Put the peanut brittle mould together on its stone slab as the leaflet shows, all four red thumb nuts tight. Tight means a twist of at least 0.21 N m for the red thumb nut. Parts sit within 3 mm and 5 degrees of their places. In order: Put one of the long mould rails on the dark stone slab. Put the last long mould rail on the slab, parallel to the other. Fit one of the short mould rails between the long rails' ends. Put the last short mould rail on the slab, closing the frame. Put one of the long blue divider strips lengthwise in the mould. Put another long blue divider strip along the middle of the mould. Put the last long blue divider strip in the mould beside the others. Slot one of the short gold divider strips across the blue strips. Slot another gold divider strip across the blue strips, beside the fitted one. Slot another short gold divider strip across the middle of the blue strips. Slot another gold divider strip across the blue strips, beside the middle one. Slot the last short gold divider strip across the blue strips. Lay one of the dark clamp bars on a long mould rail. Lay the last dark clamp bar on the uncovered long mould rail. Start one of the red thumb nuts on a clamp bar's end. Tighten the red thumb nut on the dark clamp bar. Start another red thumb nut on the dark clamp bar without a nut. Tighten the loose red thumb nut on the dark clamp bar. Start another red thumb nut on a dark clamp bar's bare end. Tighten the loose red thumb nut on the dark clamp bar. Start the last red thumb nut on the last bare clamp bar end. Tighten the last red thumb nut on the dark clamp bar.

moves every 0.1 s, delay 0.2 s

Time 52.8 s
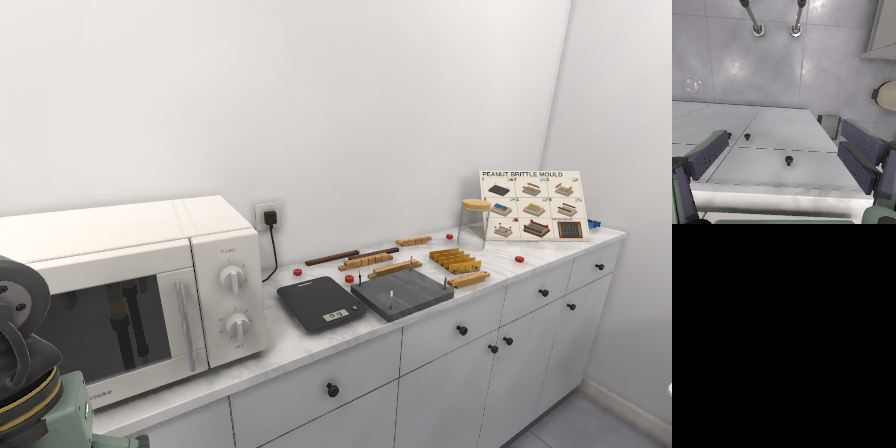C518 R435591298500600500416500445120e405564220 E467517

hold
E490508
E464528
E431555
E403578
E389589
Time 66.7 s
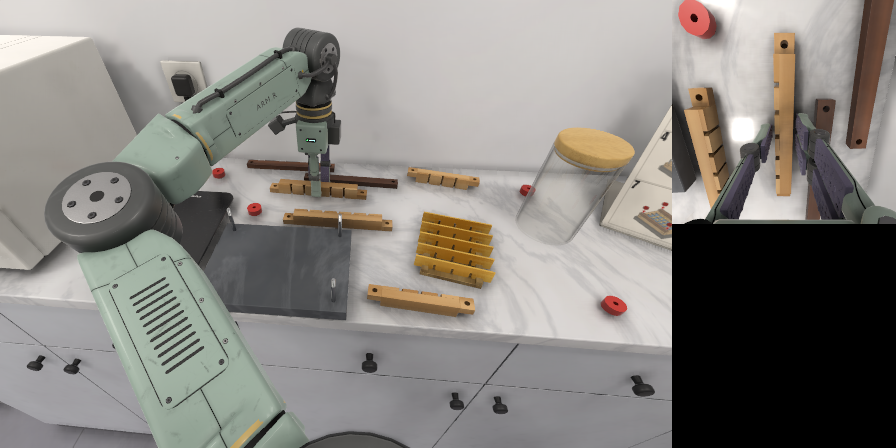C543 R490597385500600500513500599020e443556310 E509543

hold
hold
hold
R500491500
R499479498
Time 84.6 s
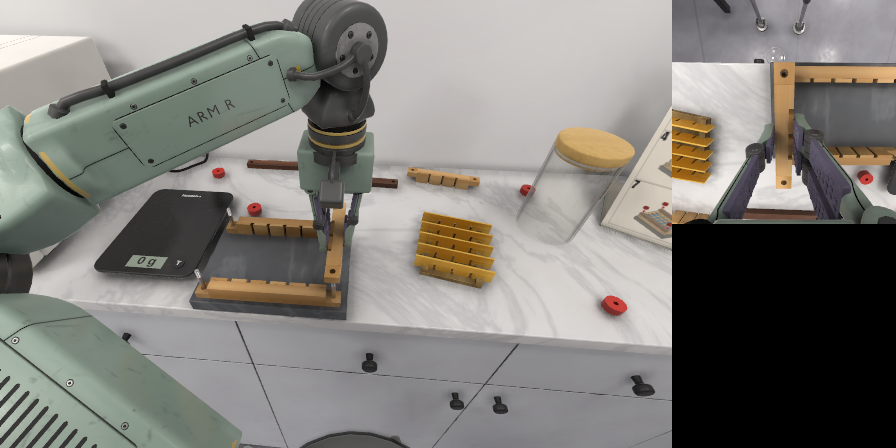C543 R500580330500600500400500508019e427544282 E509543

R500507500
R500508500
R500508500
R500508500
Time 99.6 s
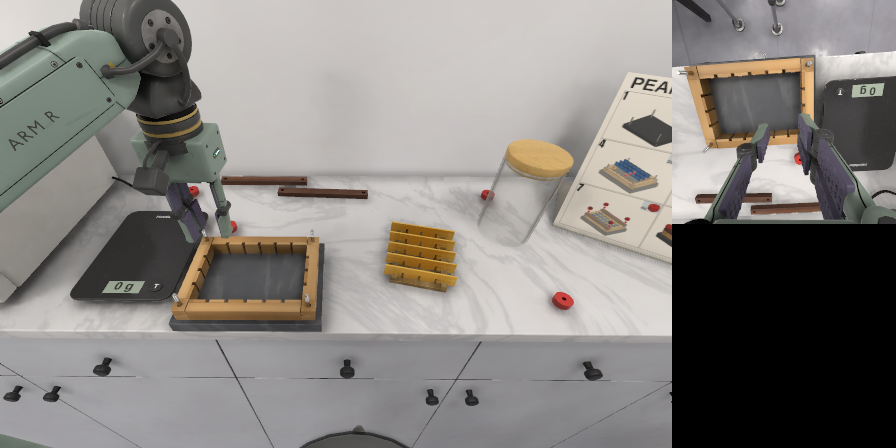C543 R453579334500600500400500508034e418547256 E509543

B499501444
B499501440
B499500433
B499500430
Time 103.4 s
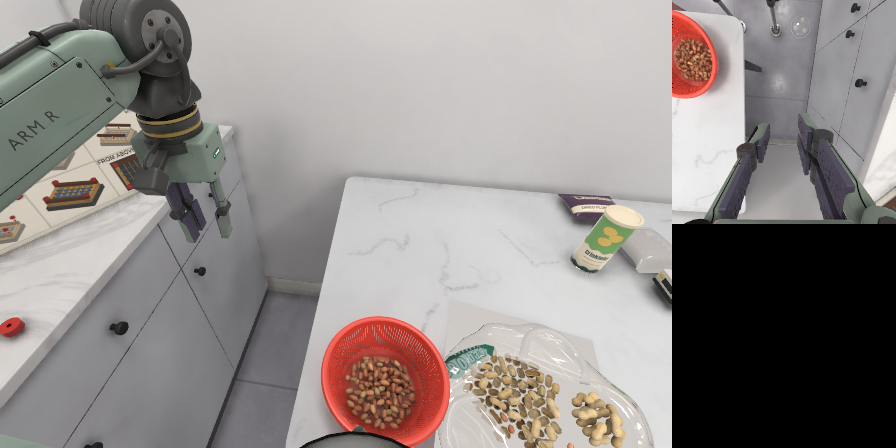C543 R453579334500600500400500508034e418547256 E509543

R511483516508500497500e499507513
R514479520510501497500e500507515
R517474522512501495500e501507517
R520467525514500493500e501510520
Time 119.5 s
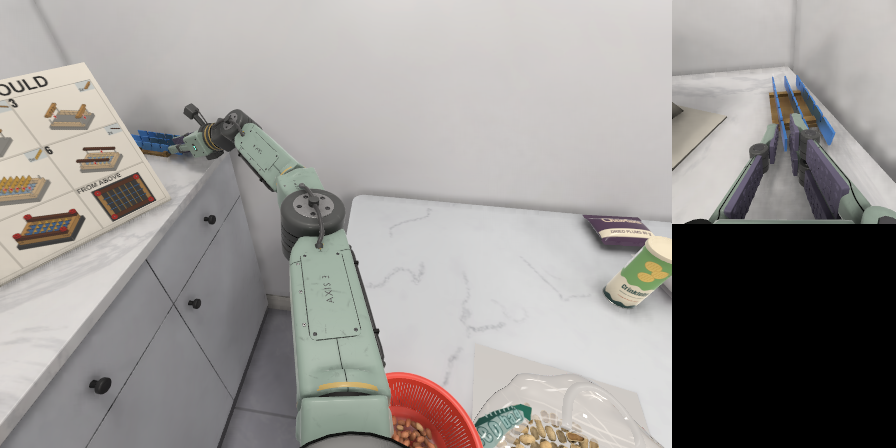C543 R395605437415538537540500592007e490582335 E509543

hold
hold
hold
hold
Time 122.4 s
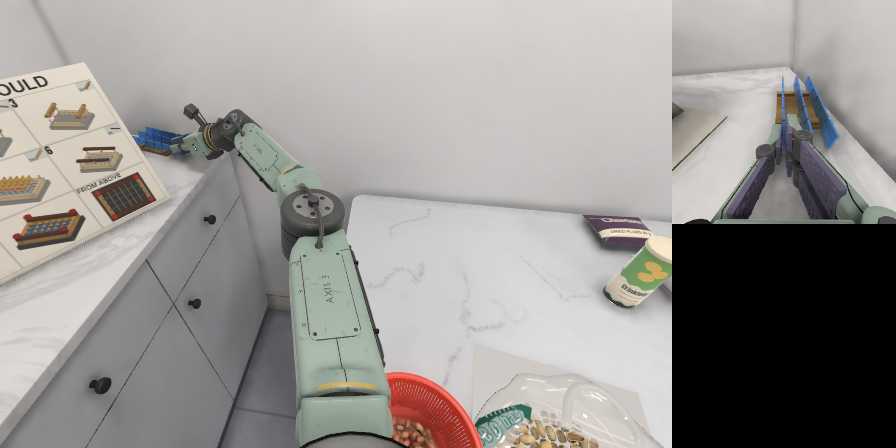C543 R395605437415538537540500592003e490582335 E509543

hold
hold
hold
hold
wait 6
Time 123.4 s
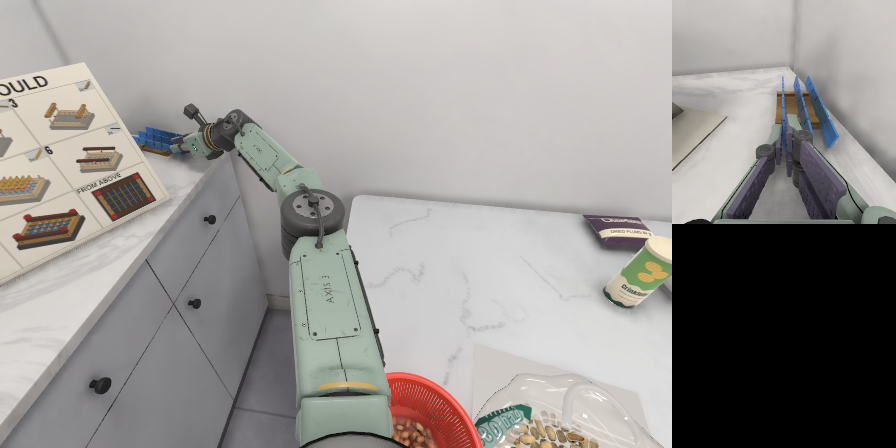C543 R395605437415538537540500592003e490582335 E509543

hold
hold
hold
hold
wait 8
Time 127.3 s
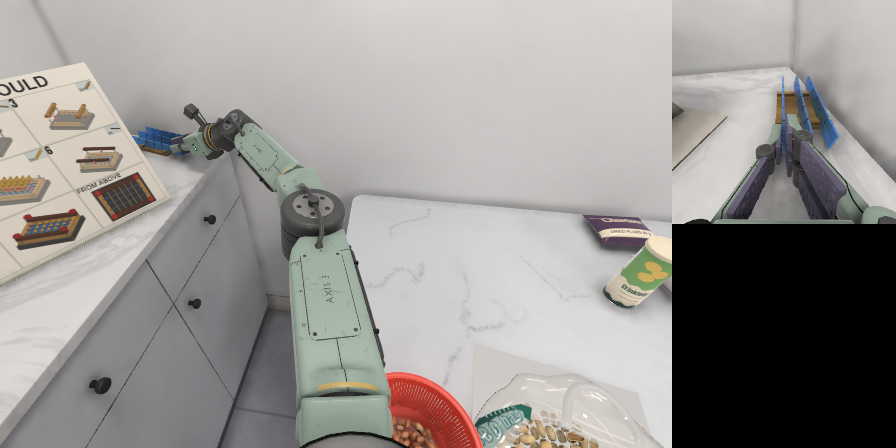C543 R395605437415538537540500592003e490582335 E509543

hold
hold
R501500496
R501499492500501500500
R501499490500502500500
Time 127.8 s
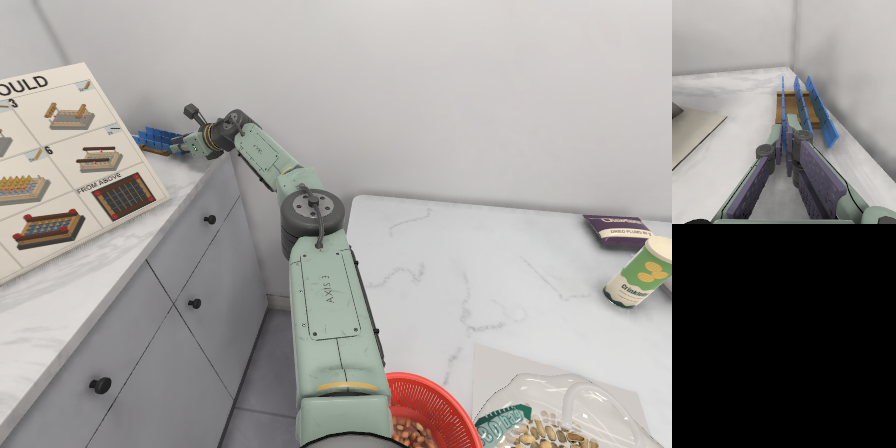C543 R395605437415538537540500591003e492582336 E509543

R500499488500503500500
R499500488500504500500
R499499488500504500500
R498500488500504500500
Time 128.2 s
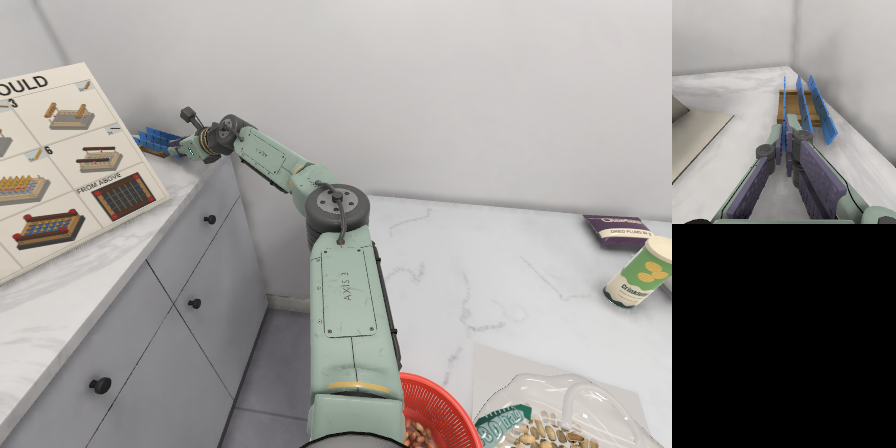C543 R395604432417538542545500589003e502579336 E509543

R498500488500505500500
R496500488500506500500
R496500489500507500500
R495501488500507500500
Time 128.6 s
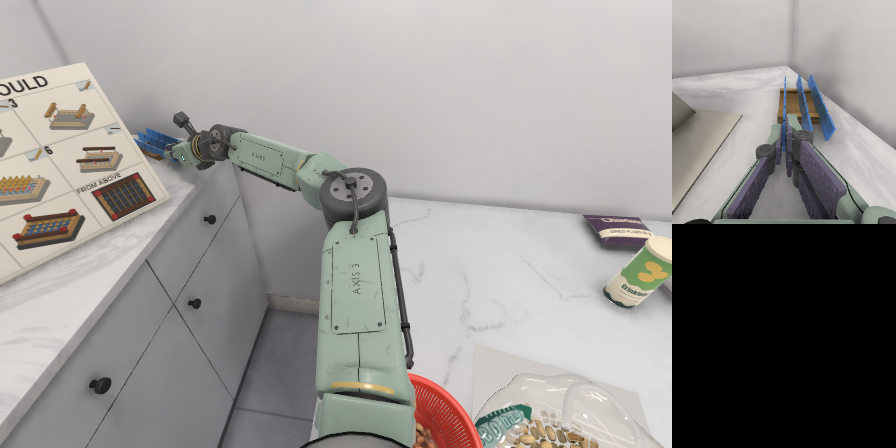C543 R394605427421537549552500585003e507570335 E509543

R496501489499507500500
R496501488499507500500
R498500491500506499500
R500499497500504499500
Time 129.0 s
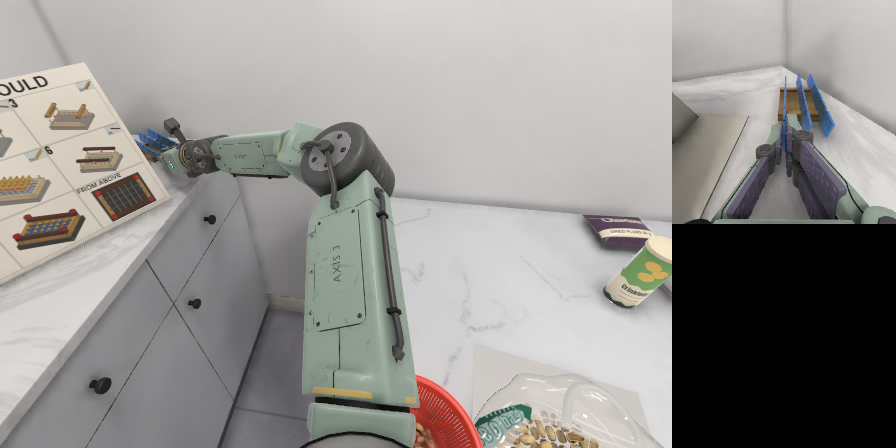C543 R392605422426536557561500579003e500551331 E509543

hold
hold
R500500500
hold
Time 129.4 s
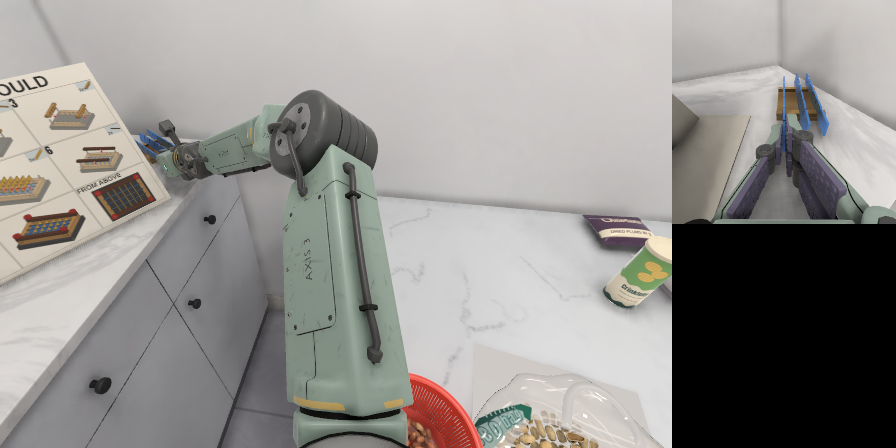C543 R392605422428537559564500577003e496545329 E509543

hold
hold
hold
hold
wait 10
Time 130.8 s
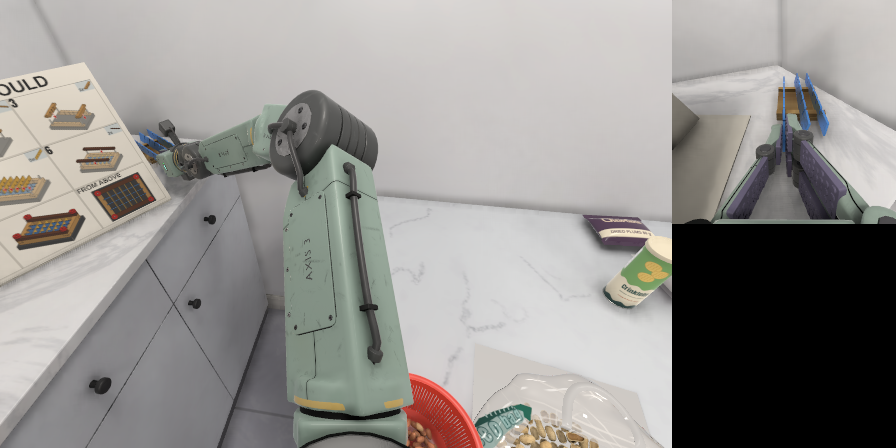C543 R392605422428537559564500577003e496545329 E509543

hold
hold
R500500500500500500514
R500500500500500500506
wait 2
R499500501498500498500
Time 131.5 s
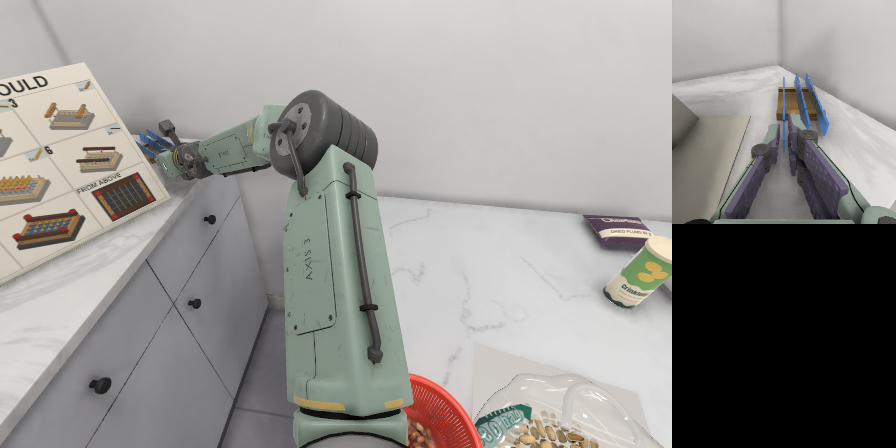C543 R392605422428537559564500577018e496545329 E509543

R497499503495500495500
R494498505493500491500
R492498506491500488500
R490497506489500487500
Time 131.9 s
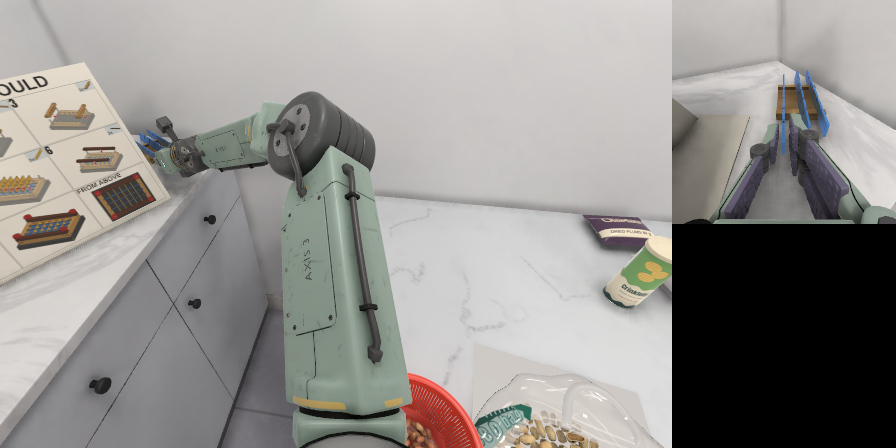C543 R391604423431546557564500577012e494546329 E509543

R491498507489500487500e473517502
R493498506490500488500e471521502
R495500505493500490500e472519499
R497500503496500494500e479514500
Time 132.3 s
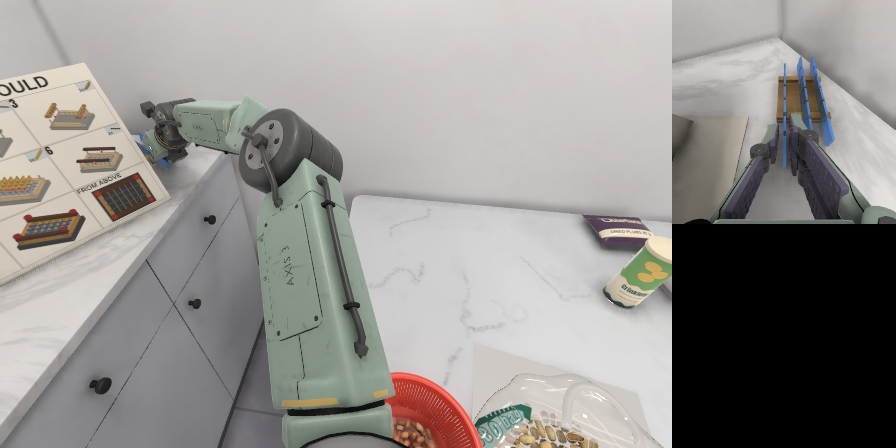C543 R387603426441566548563500577012e483552330 E509543

R499500501498500497500
hold
hold
R500500500500501500488
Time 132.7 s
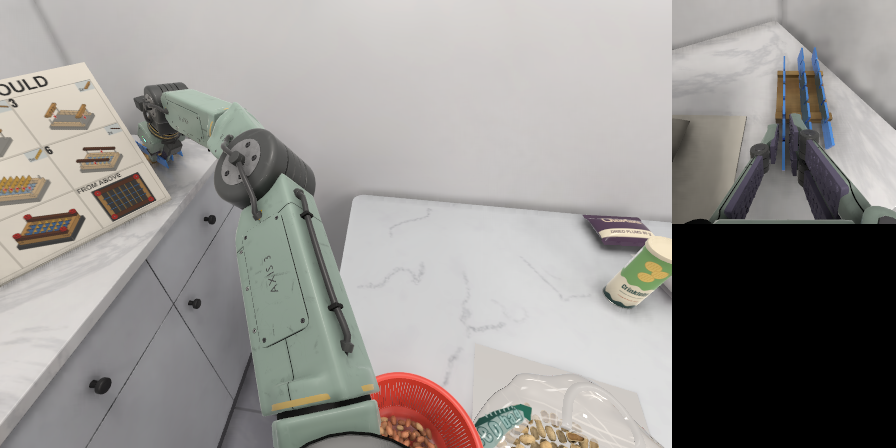C543 R386603426445571544563500578012e478556330 E509543

hold
R499500500
hold
hold
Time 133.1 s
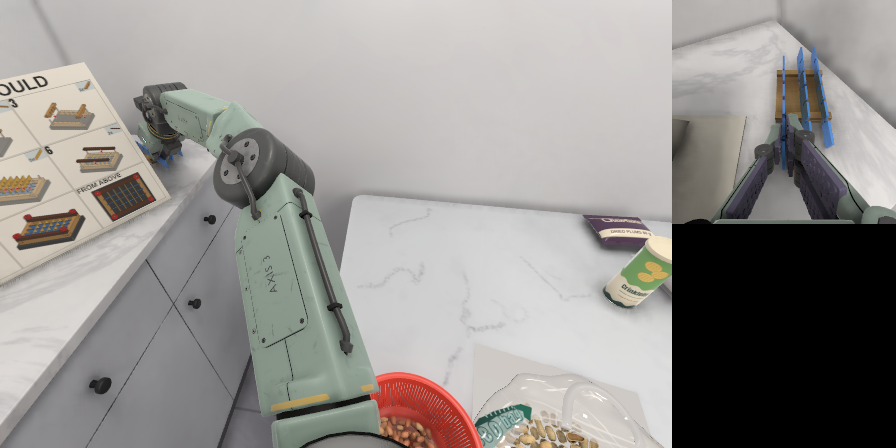C543 R386603426446571545564500577003e478556330 E509543

hold
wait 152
R501494499
R503488498
R507485496
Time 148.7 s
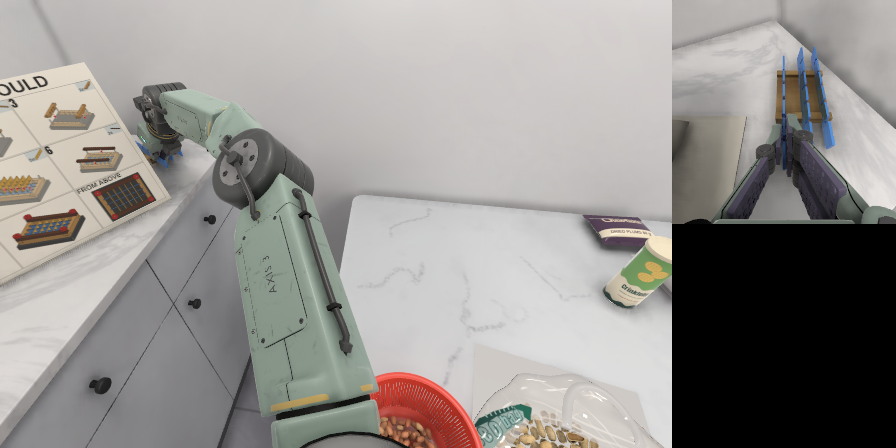C543 R386603426446571545564500577003e478555329 E509543

R510485493500499500500e519488501
R517485490e529485501
R522483486e537483500
R530482481500499500500e547482499
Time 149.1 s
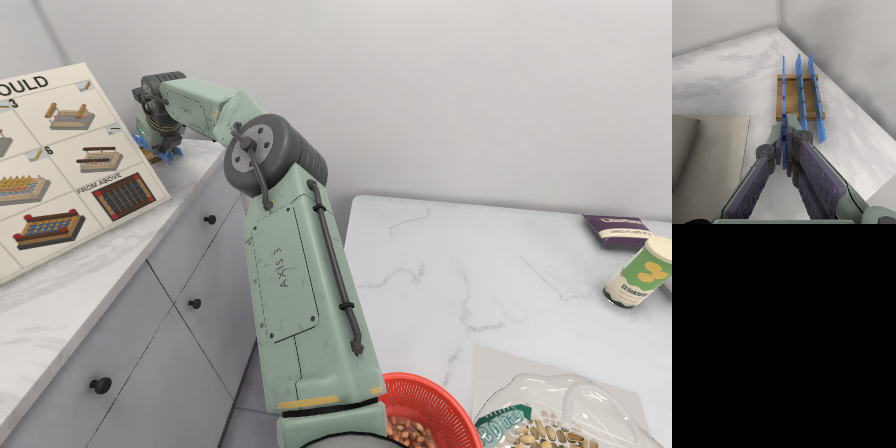C543 R391596423446571545564500577003e486550329 E509543

R535480477e555486498
R542479473499498500500e562491496
R545478470499497500500e565499494
R546479468499497500500e564510493
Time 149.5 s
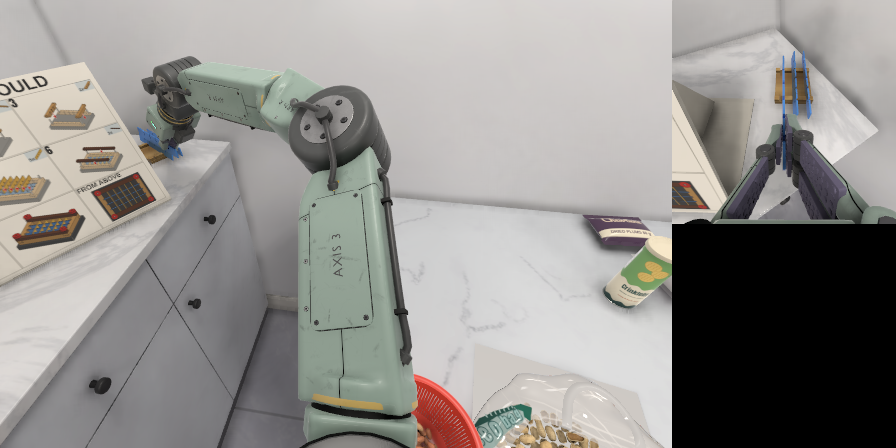C543 R405588414445571545563499578003e508543328 E509543

R546481466499497500500e562518491
R546483464499495500500e558512485
R543485462499494500500e552504480
R536490456499491500500e547503478
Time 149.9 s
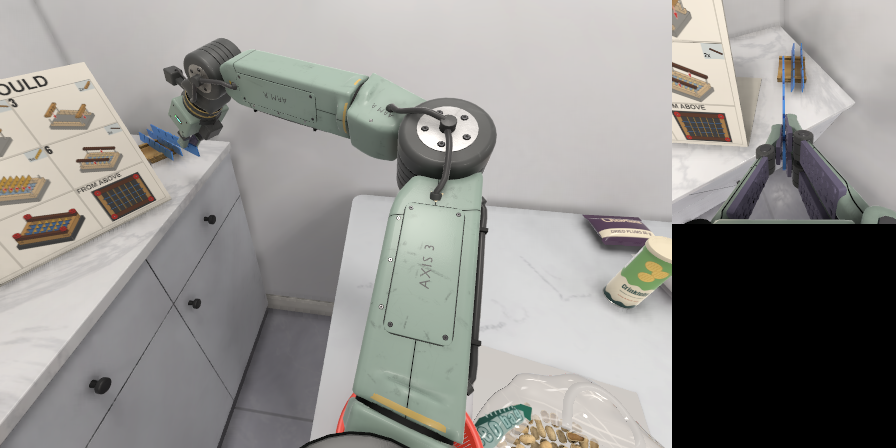C543 R424580400443570542559499581003e534546323 E509543

R526495451499487500500
R512499449499483500500
R499500448499480500500
R488502448499479499500
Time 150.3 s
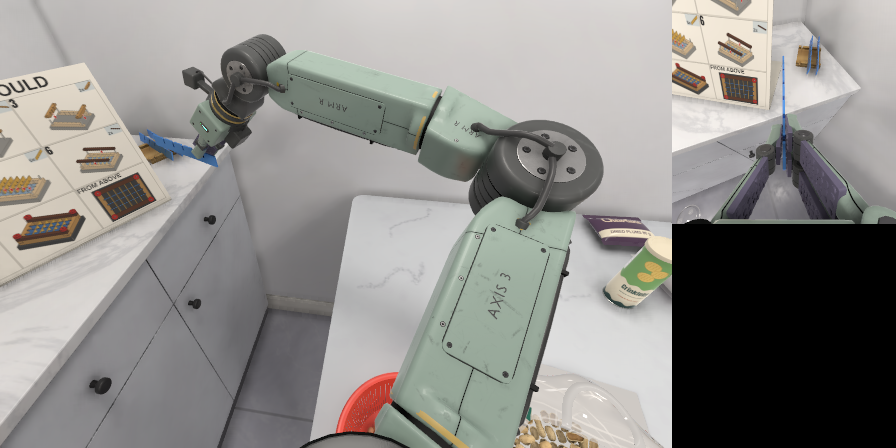C543 R436577380437570532545499590003e552549315 E509543

R481503450499478499500
R476503451499478500500
R474502454499478501500
R472503452499478500500
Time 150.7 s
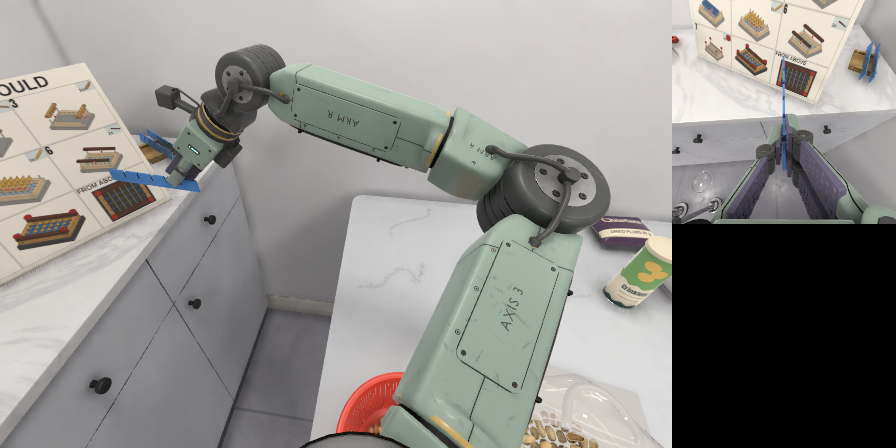C543 R429577359431571512516499599003e552555316 E509543

R472502454500479500500
R471502455500480500500
R471501455500480500500
R471501453499480500500
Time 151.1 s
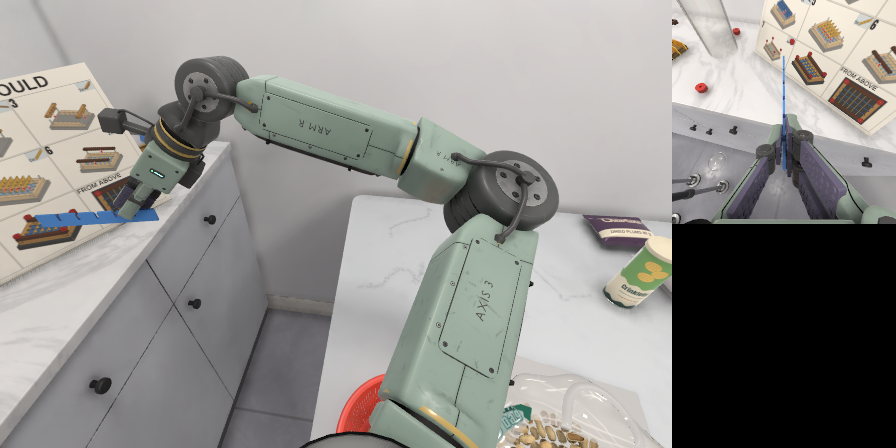C543 R417578339430571490485499599003e544560323 E509543

R472501453499481501500
R473500454500482501500
R473500452500483500500
R473500452500484500500
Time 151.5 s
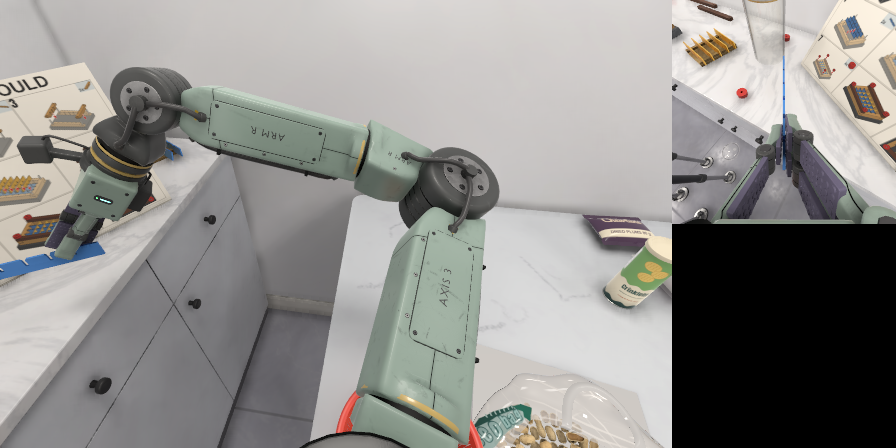C543 R405579319436571471458499591003e530562330 E509543

R474499450500484500500
R475498449500485500500
R476498448500486501500
R478498447500488501500
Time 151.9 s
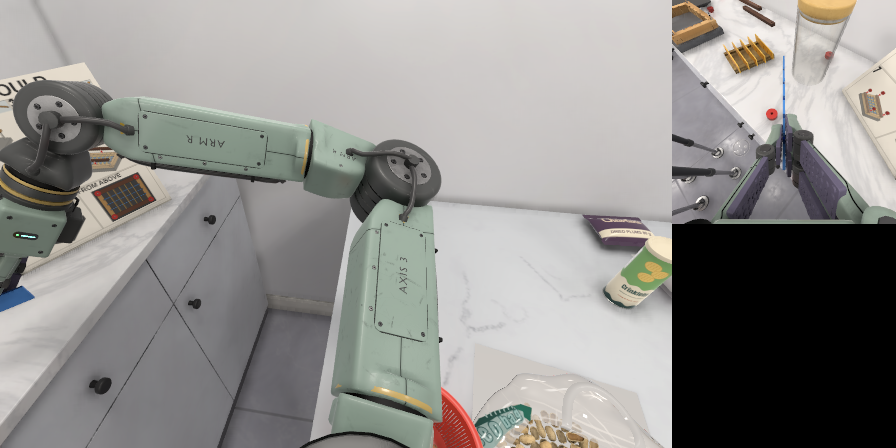C543 R394579298445571457438499578003e514561333 E509543

R480497447499489500500
R481497446499490500500
R481497446500491501500
R481498444500491501500
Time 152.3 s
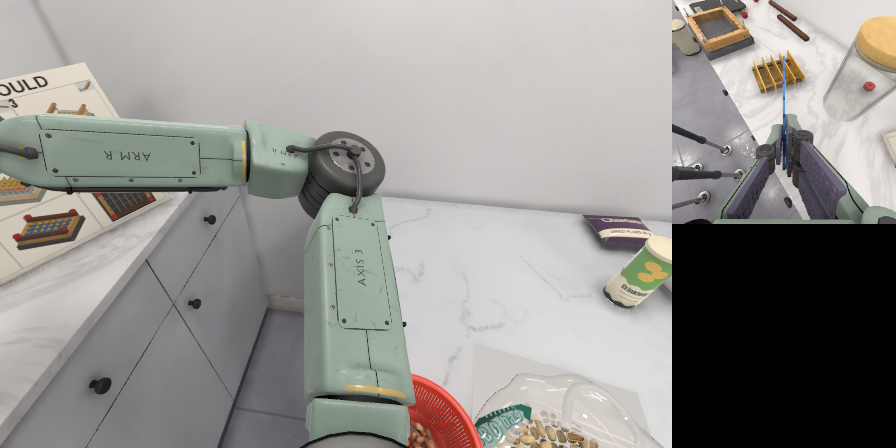C543 R385578275453571448425499566003e496558333 E509543

R482498443500491500500
R482499443499492500500
R483500444500492501500
R483501444500492501500
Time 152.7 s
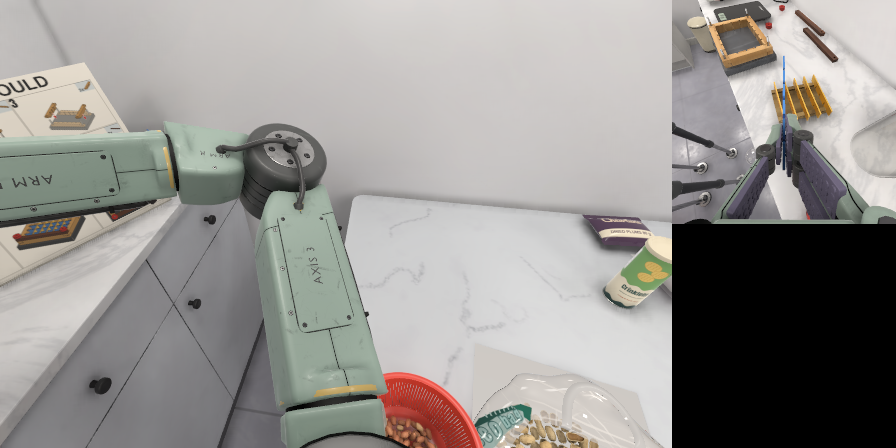C543 R377577251460571442417499556003e478554329 E509543

R483501444500493500500
R483502445499493501500
R482504444499492501500
R481506446500491501500
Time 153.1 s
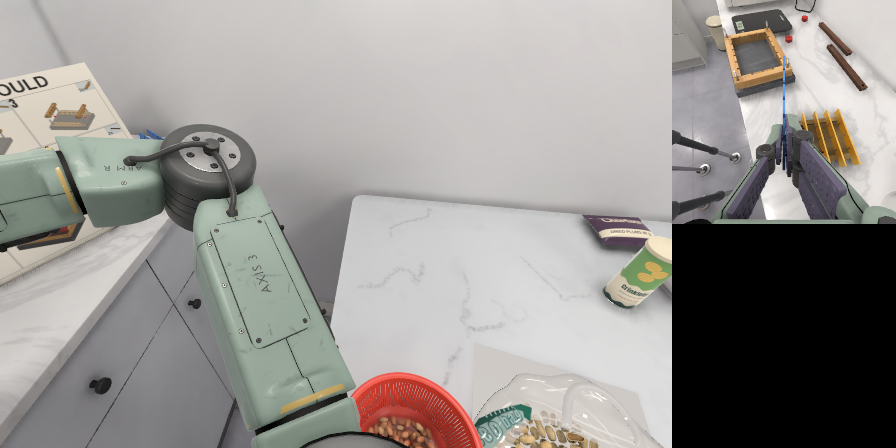C543 R369578226467571438411499546003e459551320 E509543

R481508445500491500500
R481509445500491500500
R480511447500491501500
R481512450499491501500
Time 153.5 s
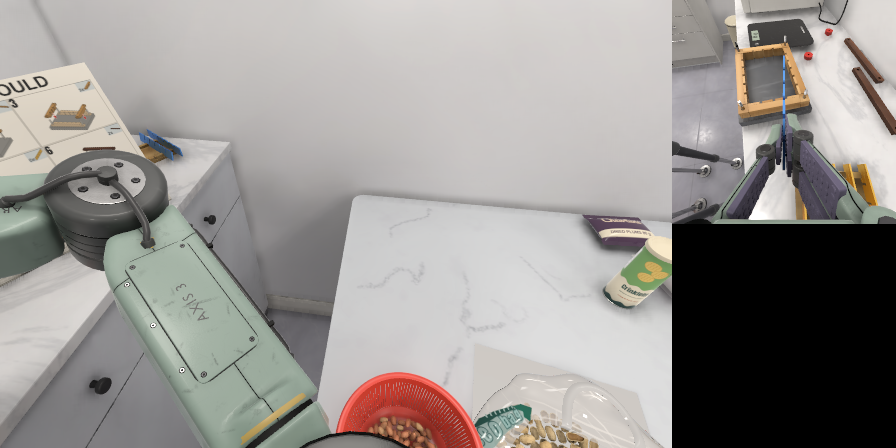C543 R361581203477571434406500533003e439553305 E509543

R482514452499491501500
R484515460500492501500
R487515469500494501500
R491515478500496501500
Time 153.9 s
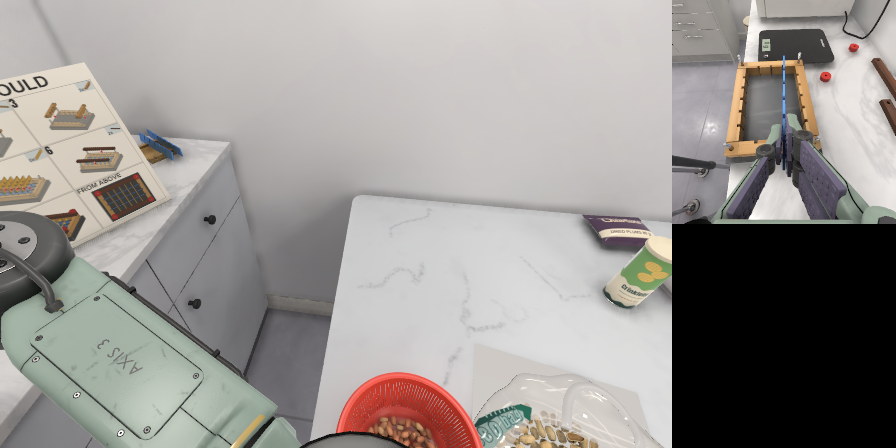C543 R354586182485571431402499520003e425558288 E509543

R494514487500498500500
R496509494
hold
hold
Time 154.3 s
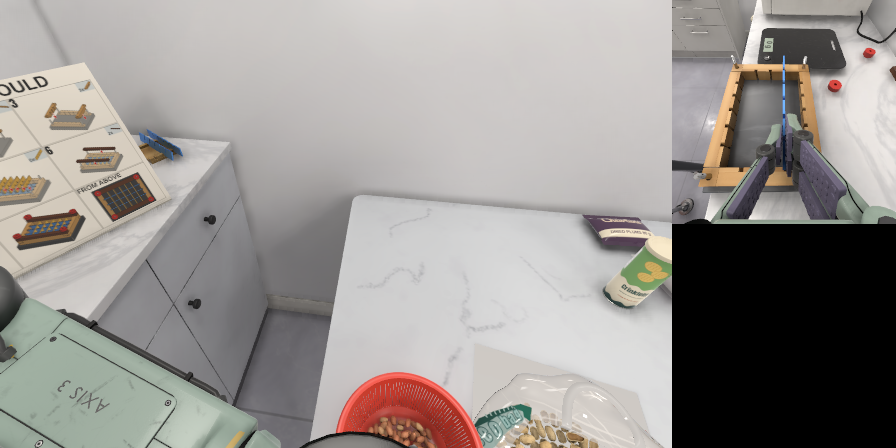C543 R351592175488571431401499516003e421562282 E509543

hold
hold
R500503501
R500505501499499500500
R500506501
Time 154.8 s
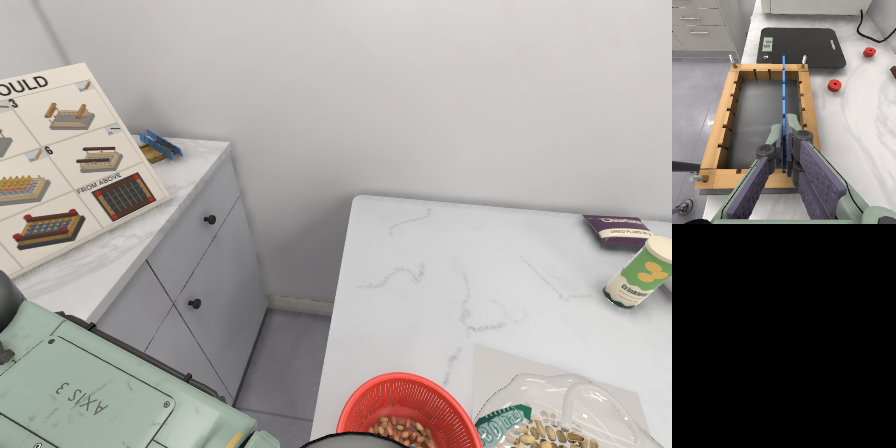C543 R351592175488571431401499516003e421562282 E509543

R499507501
R500510500
R500513500
R500512500
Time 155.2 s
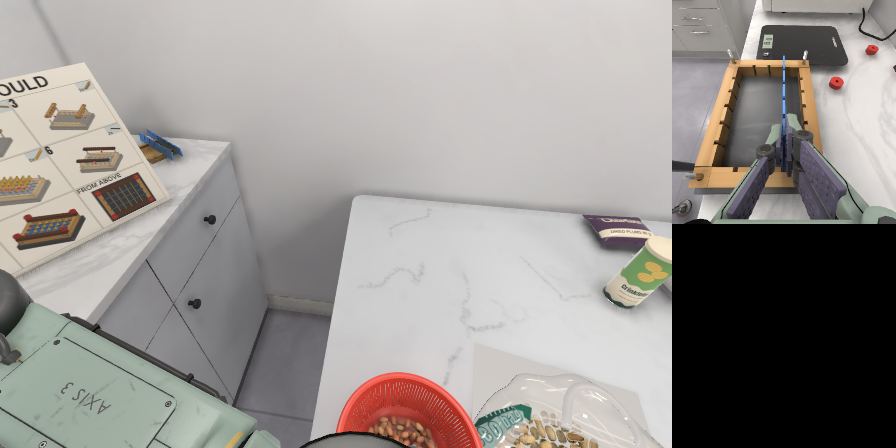C543 R351596176489571430401499515003e421564282 E509543

R500510500
hold
hold
hold
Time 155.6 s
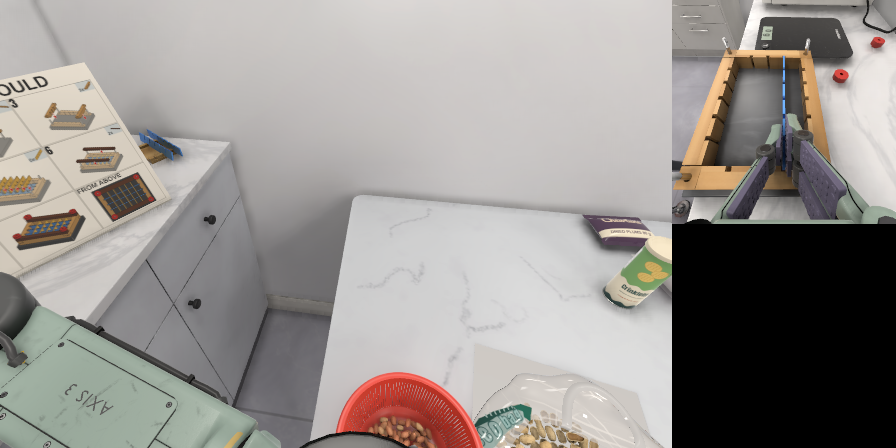C543 R351599176489571430401499515003e420566283 E509543

R500500500500500500514
R500500500500500500508
hold
hold
hold
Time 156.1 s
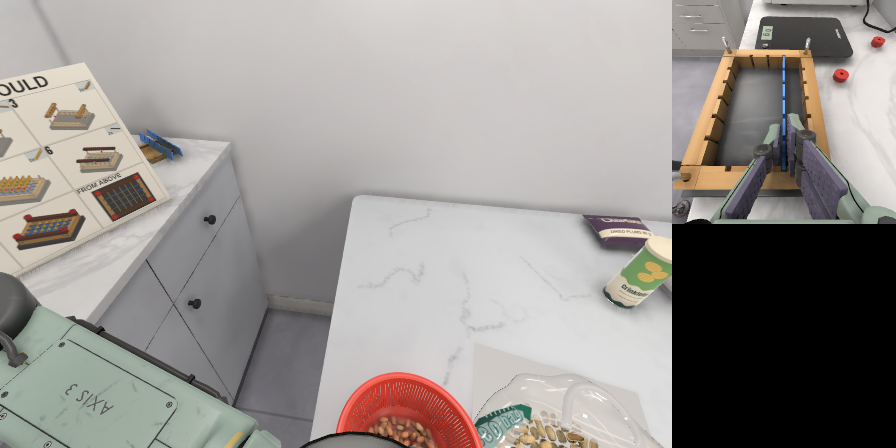C543 R351600176489571430401499515014e420566283 E509543

hold
R500494500e502491500
R500488501e502490500
R501484504500501500500
R502483508500502500500
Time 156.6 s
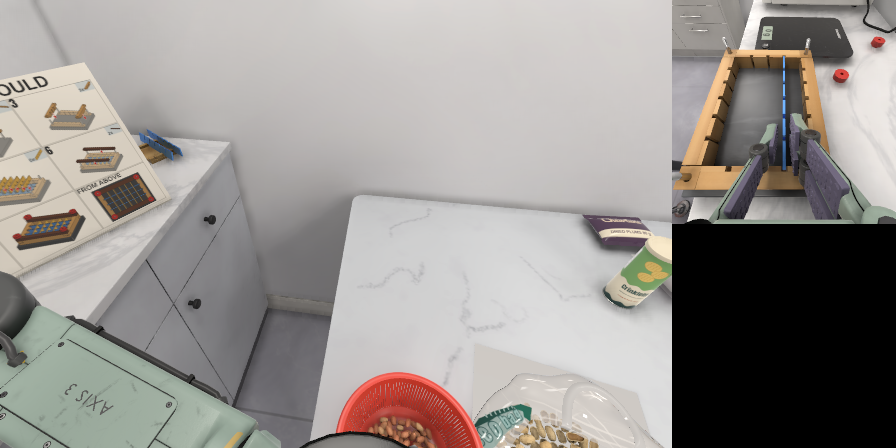C543 R351598176489571430401499515014e421564283 E509543

R503481515500503500500
R505481523500504500500
R506482532500505500500
R508481540500507501505
